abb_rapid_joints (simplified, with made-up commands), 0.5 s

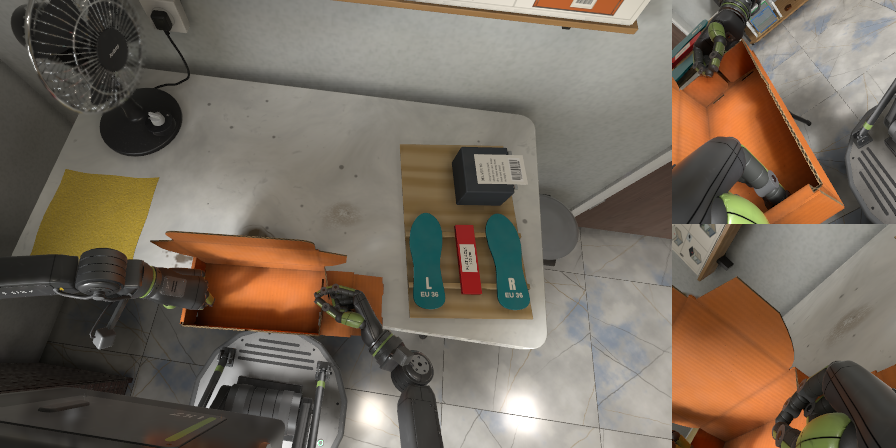R joints -30 26 -4 95 129 -49 -30, 271 -145 57, -1 100 -9, 100 1 -6, 0, tips 17 55 120, 17 66 124, 6 45 63, -10 43 56, -22 42 51. L joints 39 55 -87 124 -128 45 164, 242 115 26, -1 10 -100, -7 99 10, 4, tips 15 -31 124, 20 -49 125, 8 -50 123, -10 -44 55, -22 -42 50. Torso joints 454. Base. Camera 173 -187 809, 35 4 -94, 14 -99 1
T_ROB_R: MoveAbsJ [-29.6,26.5,-3.7,95.0,128.7,-49.4,-30.4], v10, fine, tool0;
T_ROB_R: g_MoveTo 0.0;
T_ROB_R: Set_thumb [17.2,55.5,120.0];
T_ROB_R: Set_index [17.2,65.9,123.6];
T_ROB_R: Set_middle [6.1,44.7,62.9];
T_ROB_R: Set_ring [-10.0,42.6,55.8];
T_ROB_R: Set_little [-21.9,41.9,50.7];
T_ROB_L: MoveAbsJ [38.7,55.0,-86.9,123.7,-127.9,44.8,163.7], v10, fine, tool0;
T_ROB_L: g_MoveTo 3.5;
T_ROB_L: Set_thumb [15.4,-30.9,124.3];
T_ROB_L: Set_index [19.5,-49.3,125.1];
T_ROB_L: Set_middle [8.0,-49.6,122.5];
T_ROB_L: Set_ring [-10.1,-43.6,54.7];
T_ROB_L: Set_little [-21.9,-42.2,50.5];
Set_torso [454.1];
Set_base [0.0,0.0,0.0];

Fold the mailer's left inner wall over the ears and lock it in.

T_ROB_R: MoveAbsJ [-29.4,26.5,-3.9,95.0,128.6,-49.1,-30.0], v10, fine, tool0;
T_ROB_R: Set_thumb [17.0,59.3,117.9];
T_ROB_R: Set_index [17.0,62.4,122.5];
T_ROB_R: Set_middle [6.1,44.4,63.5];
T_ROB_R: Set_ring [-10.1,42.9,55.6];
T_ROB_R: Set_little [-21.4,41.3,51.2];
T_ROB_L: MoveAbsJ [37.5,55.2,-87.6,121.0,-127.3,42.5,161.9], v30, fine, tool0;
T_ROB_L: g_MoveTo 0.0;
T_ROB_L: Set_thumb [15.8,-45.9,120.7];
T_ROB_L: Set_index [21.4,-43.2,123.0];
T_ROB_L: Set_middle [5.5,-48.7,122.7];
T_ROB_L: Set_ring [-10.6,-42.9,55.8];
T_ROB_L: Set_little [-21.4,-42.2,50.2];
Set_base [0.1,0.1,0.0];
